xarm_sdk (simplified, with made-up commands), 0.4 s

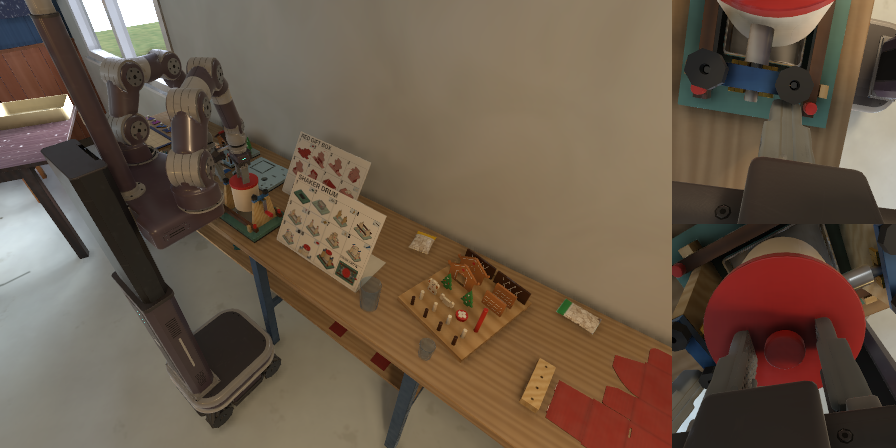R 366 57 210, -2 0 -100, -25 -97 1, 46. L 340 179 166, -1 -42 -91, -100 0 1, 0. Base. Camera -293 -1010 993, 57 49 -65, 65 -76 0
right.set_servo_cartesian([366.3, 57.3, 210.2, 179.7, 1.2, -14.8])
right.set_gripper_position(416)
left.set_servo_cartesian([340.0, 178.5, 166.3, 179.6, -25.0, -89.9])
left.set_gripper_position(0)
base.move(0.0, 0.0, 0.0)

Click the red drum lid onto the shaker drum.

right.set_servo_cartesian([362.5, 44.7, 251.6, 179.6, 1.2, -15.3])
right.set_gripper_position(534)
left.set_servo_cartesian([338.0, 199.3, 187.6, 179.6, -25.0, -89.9])
left.set_gripper_position(235)
base.move(0.0, -0.2, 0.0)
